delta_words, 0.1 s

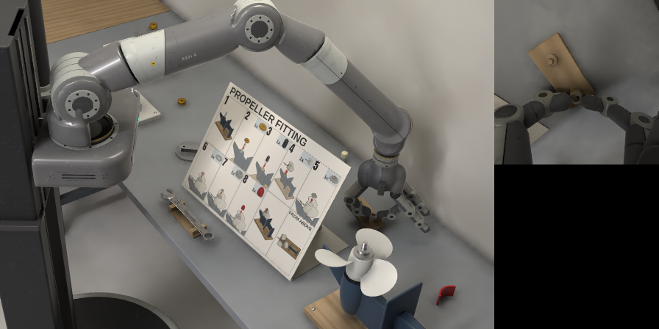R 374 1280 1420, 0 100 0, 99 0 -16, 13, tips 0 -19 158, 30 125 157, 0 17 160, -30 125 157. Base. Camera 1308, 3 62 78, 100 -5 0

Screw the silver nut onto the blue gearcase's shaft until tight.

R right 0 close 3t500501500i500499501m500497500r500500500 B500500500
